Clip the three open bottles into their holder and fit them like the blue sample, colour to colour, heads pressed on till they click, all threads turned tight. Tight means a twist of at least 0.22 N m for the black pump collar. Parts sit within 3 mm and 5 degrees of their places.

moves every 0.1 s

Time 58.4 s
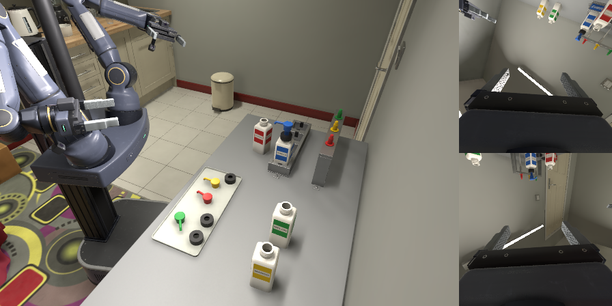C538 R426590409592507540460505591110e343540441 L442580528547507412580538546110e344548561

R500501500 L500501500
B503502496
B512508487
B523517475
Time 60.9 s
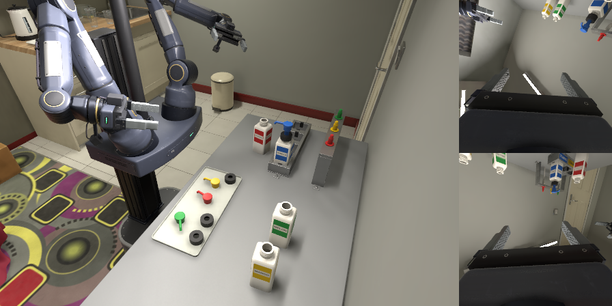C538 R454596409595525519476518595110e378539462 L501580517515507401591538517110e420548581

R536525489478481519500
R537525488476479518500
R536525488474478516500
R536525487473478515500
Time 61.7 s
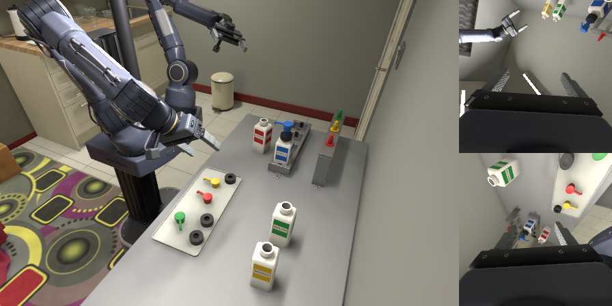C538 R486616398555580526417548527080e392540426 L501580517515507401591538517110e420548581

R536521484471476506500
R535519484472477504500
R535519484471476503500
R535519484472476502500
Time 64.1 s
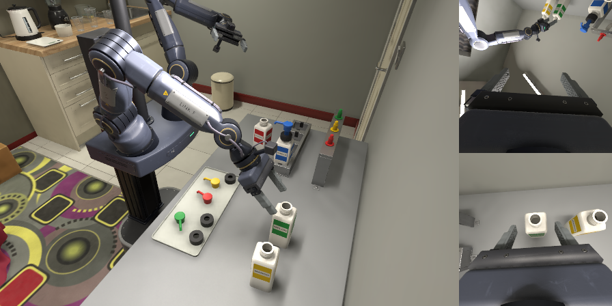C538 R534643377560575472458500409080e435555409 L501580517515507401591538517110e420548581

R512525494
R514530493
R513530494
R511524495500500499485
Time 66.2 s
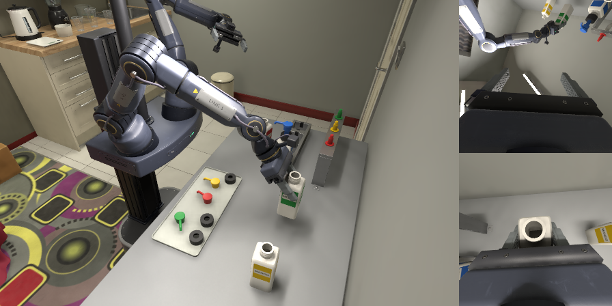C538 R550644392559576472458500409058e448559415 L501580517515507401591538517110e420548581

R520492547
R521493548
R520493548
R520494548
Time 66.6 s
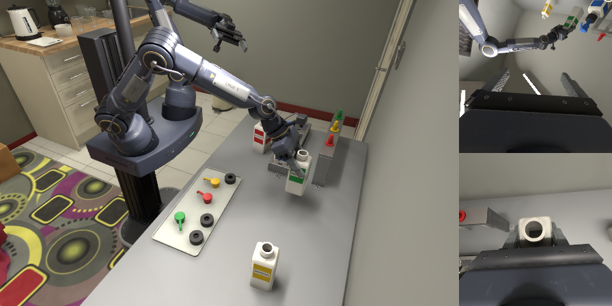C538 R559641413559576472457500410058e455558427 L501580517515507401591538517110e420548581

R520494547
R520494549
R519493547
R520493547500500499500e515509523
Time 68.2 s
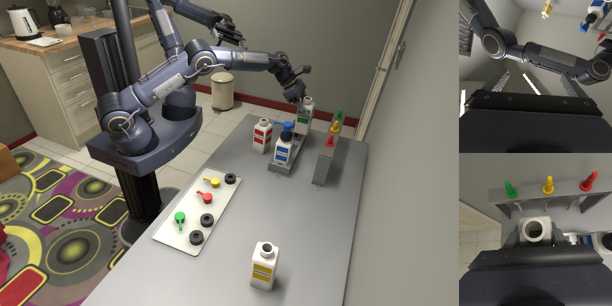C538 R578639493560575471456500410058e475579476 L501580517515507401591538516110e419548581

R481512513
R489506505500500501500
R496502501
hold
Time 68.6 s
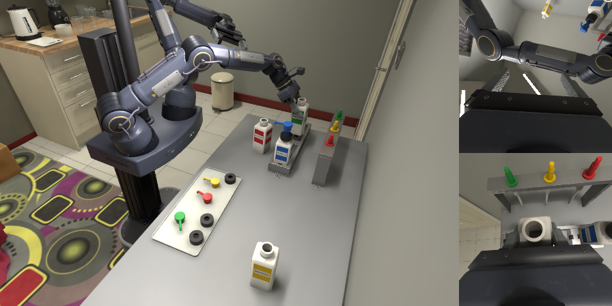C538 R575641495559575471456500410058e473577478 L501580517515507401591538516110e420548581

hold
R498507500e502502497
R497513500
R498514499
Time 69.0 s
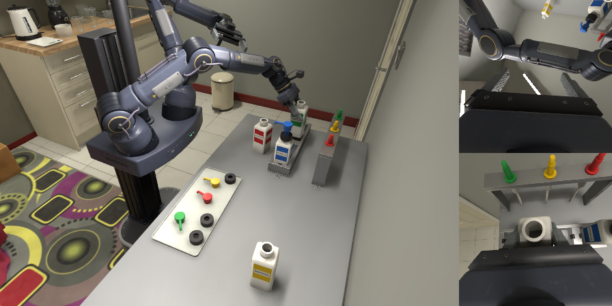C538 R574645495559576471456500410058e474578477 L501580517515507401591538517110e420548581

R498511500
R498510500
R498510500
R499507499
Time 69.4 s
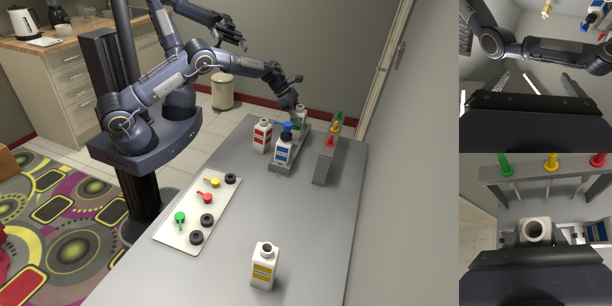C538 R574649496559575471456500410058e474579478 L501580517515507401591538516110e420548581

hold
hold
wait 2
R498507500
R498514500
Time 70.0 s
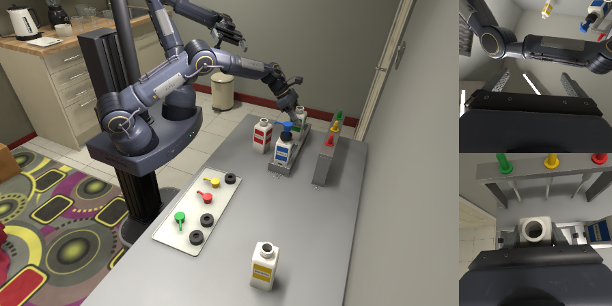C538 R574652496559576471456500410058e474580478 L501580517515507401591538516110e420548581

R499520500
R499520500
R498518499
R498514500
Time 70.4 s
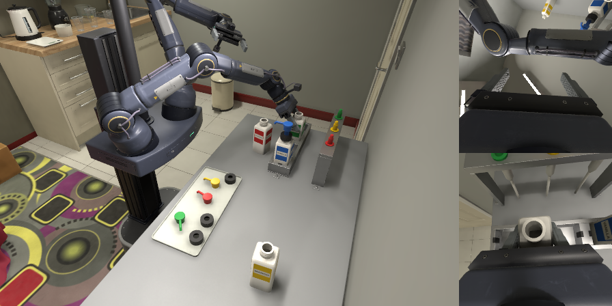C538 R574657495559575471456500410058e476583479 L501580517515507401591538517110e420548581

R499514500
R499513500
R499506500
R499499500
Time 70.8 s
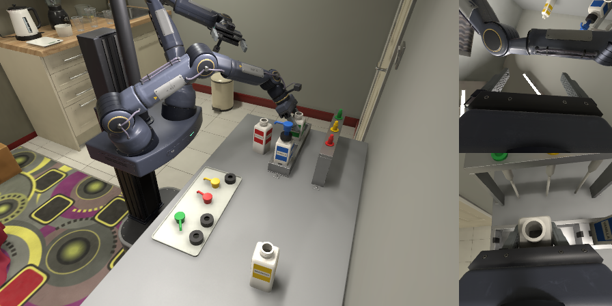C538 R574657495559575471456500410058e476583479 L501580517515507401591538516110e420548581

R499498500
R499497500
hold
hold
R499497500500500500514
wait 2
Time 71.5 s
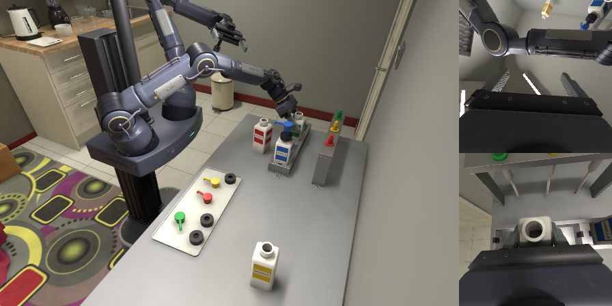C538 R574657495559575471456500410058e475582479 L501580517515507401591538517110e420548581

hold
hold
hold
R498497499
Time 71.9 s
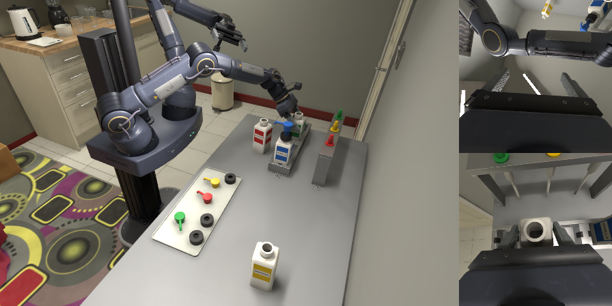C538 R574656496559575471456500410072e475582479 L501580517515507401591538517110e420548581

R498486499
R498471499
R498458499
R497450496500500500508
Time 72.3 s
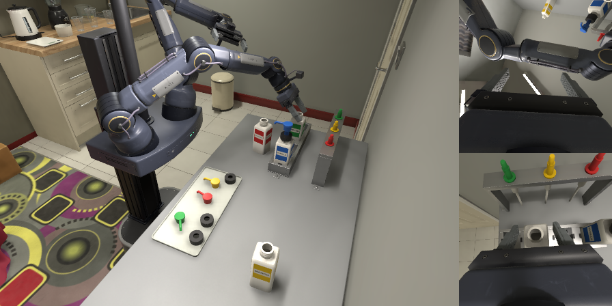C538 R574642495559575471456500410072e473577477 L501580517515507401591538516110e420548581

R495449489
R491455477
R485466465501499500500
R481479456e480469463
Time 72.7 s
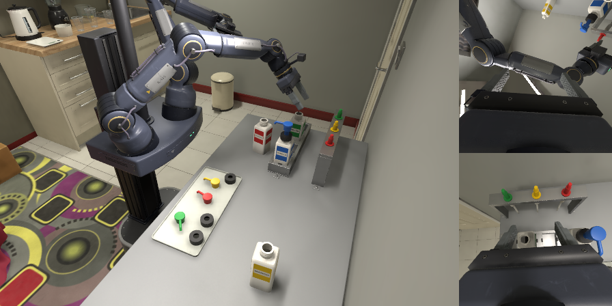C538 R570624484559576472457500410080e467565469 L501580517515507401591538516110e420548581

R479489449500499500500
R479499449500499501500
R479504448500499501500
R479506449
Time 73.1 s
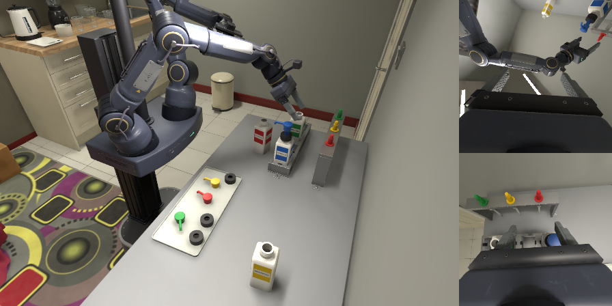C538 R561624462559576473459500409080e458555453 L501580517515507401591538516110e420549581

R479506449500499501500
R479507448
R478507447
R478507447501499500500
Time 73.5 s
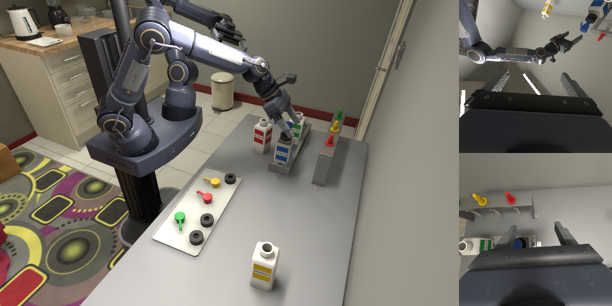C538 R553626439559576474460500408080e450550441 L501580517515507401591538516110e420549581

R479507448
R479507448500499501500
R479506450
R479506449500499501500
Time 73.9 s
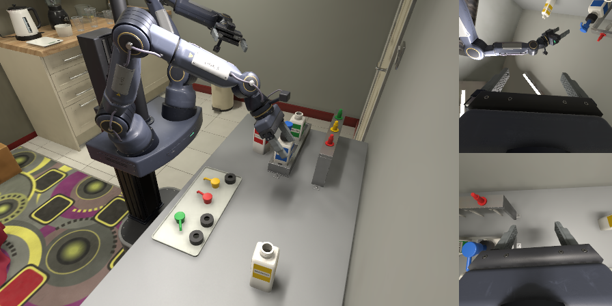C538 R544629417559577475461500408080e441548429 L501580517515507401591538516110e420549581

R479507448
R479507449
R478507449500499500500
R479506449
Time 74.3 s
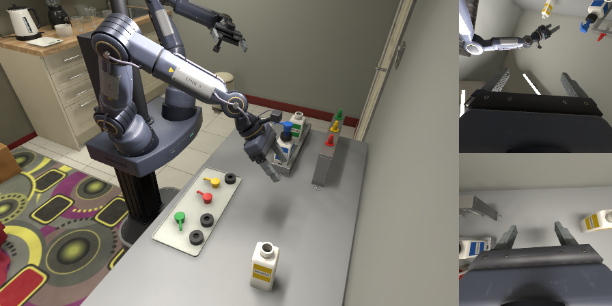C538 R536632395559577476463500407080e434549418 L501580517515507401591538516110e420549581

R479507447501499501500
R479507448e481512469
R479506449500499500500e481513471
R479507448e482514473
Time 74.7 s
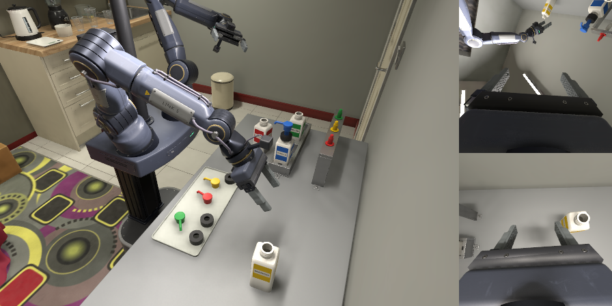C538 R527634372558578478464501407080e426554405 L501580517515507401591538516110e420549581

R480507450500499500500
R480508450500499501500
R481510454500499501500
R484511462
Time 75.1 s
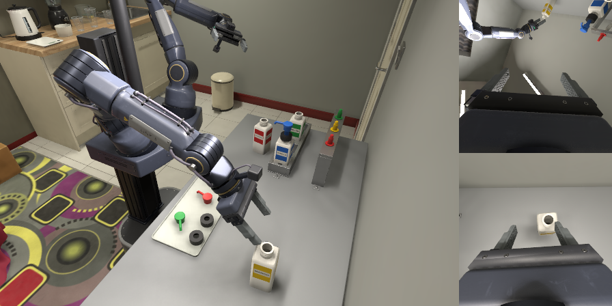C538 R519638351558579479465501406080e420562395 L501580517515507401591538517110e420548581

R488512473
R493509486
R497505495
hold
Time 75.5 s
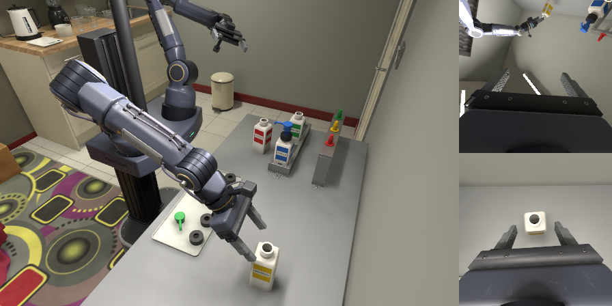C538 R517641345558579479465501406080e418566391 L501580517515507401591538517110e420548581

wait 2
R500500501500499500500
R500501501
R503507500
R507514499
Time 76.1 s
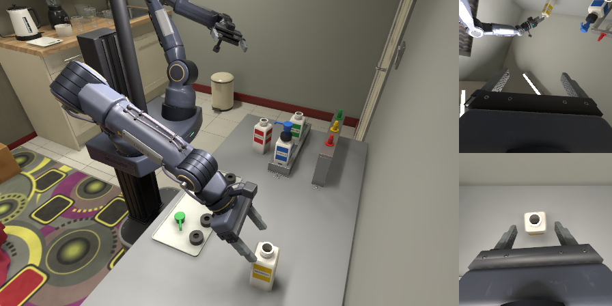C538 R518642345558579480466501406080e419567390 L501580517515507401591538517110e420548581

R512523497
R515530496
R514529496
R510523497500501500486
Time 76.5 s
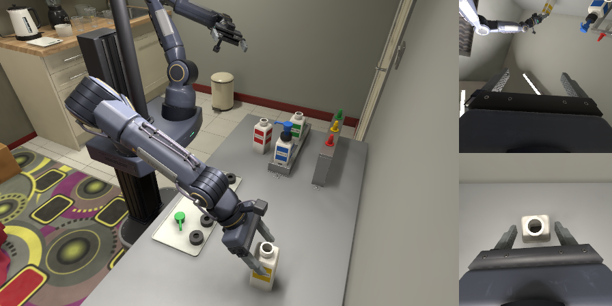C538 R524654343558579480466501406080e426574387 L501580517515507401591538517110e420548581

R507515499
R504510499
R501505499
hold
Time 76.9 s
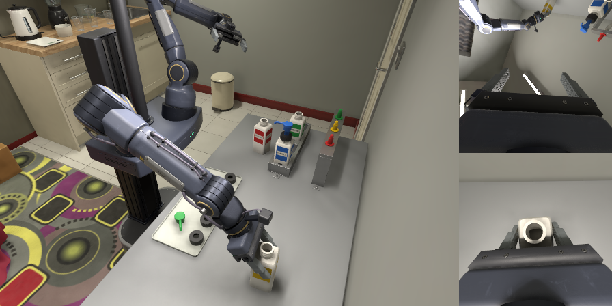C538 R526659342558579479466501406066e429578385 L501580517515507401591538517110e420548581

hold
R499500501499500500460
R499500501499500500460
R499500501500500500490
